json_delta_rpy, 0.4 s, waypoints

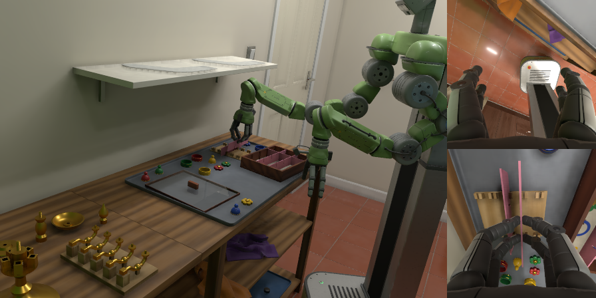R 631 -243 80, 9 -5 -99, -86 50 -10, 0, tips 18 -7 146, 18 7 146, -18 7 146, -18 -7 146. L 363 217 86, 0 0 -100, 0 -100 0, 126, tips 18 74 147, 18 -74 147, -18 -74 147, -18 74 147. Base. Camera 688 1586 657, 1 -95 -33, -99 -4 11

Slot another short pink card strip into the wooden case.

{"right": {"position": {"x": -23.8, "y": 14.9, "z": 20.3}, "rotation": {"roll": -2.1, "pitch": -3.0, "yaw": 11.2}, "thumb": {"thumb_x": 0.0, "thumb_y": 12.2, "thumb_z": -5.5}, "index": {"index_x": 0.0, "index_y": -17.7, "index_z": -9.3}, "middle": {"middle_x": 0.0, "middle_y": -17.7, "middle_z": -9.3}, "ring": {"ring_x": 0.0, "ring_y": 18.1, "ring_z": -9.4}}, "left": {"position": {"x": -0.5, "y": 0.3, "z": 0.2}, "rotation": {"roll": 0.0, "pitch": -0.1, "yaw": 0.0}}, "base": {"forward": -0.1, "left": -0.1, "turn_left": 0.0}}
